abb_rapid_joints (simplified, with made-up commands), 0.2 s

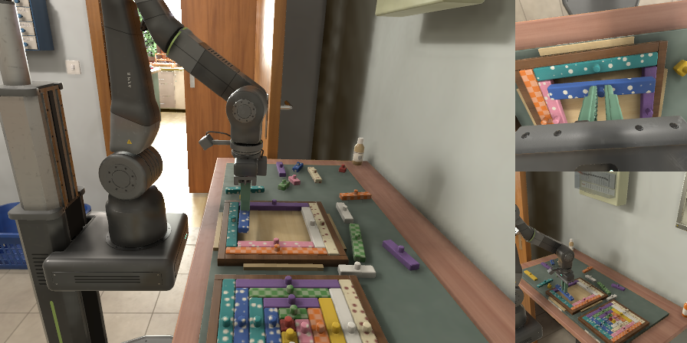R joints 8 10 115 4 55 -8, 339 -92 84, 0 6 -100, 4 100 6, 10. Torso joints 501. Base. Camera 326 -776 427, 5 93 -36, 100 -4 4
MoveAbsJ [8.0,10.0,114.9,4.0,55.4,-8.2], v10, fine, tool0;
g_MoveTo 10.1;
Set_torso [501.0];
Set_base [0.0,0.0,0.0];

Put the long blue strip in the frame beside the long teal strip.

MoveAbsJ [8.2,10.1,115.3,3.7,55.0,-9.6], v20, fine, tool0;
g_MoveTo 8.1;
